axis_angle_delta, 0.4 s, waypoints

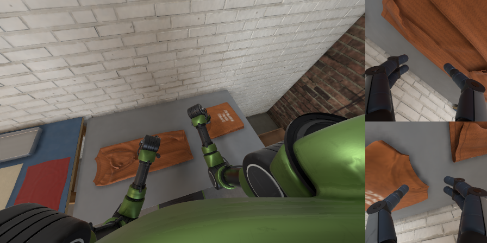R 514 -257 132, 27 2 -96, 24 97 9, 71, tips 0 -45 146, 12 43 146, -12 43 147. L 439 93 141, 55 -16 -82, -40 81 -43, 71, tips 0 45 146, 12 -44 147, -12 -44 147. Base. Head -15 58. Camera 99 -18 901, 51 -14 -85, -26 -97 0

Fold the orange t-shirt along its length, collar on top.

right position: 3.5 0.6 -0.3; rotation: 0.41 -0.29 -0.87 29.4; gripper: 7.1; thumb: 0.0 0.0 0.0; index: 0.0 0.0 0.0; middle: 0.0 0.0 0.0
left position: -0.5 -1.2 -0.6; rotation: -0.67 0.02 0.74 25.1; gripper: 7.2; thumb: 0.0 0.0 0.0; index: 0.0 0.0 0.0; middle: 0.0 0.0 0.0
base: 0.0 0.0 0.0
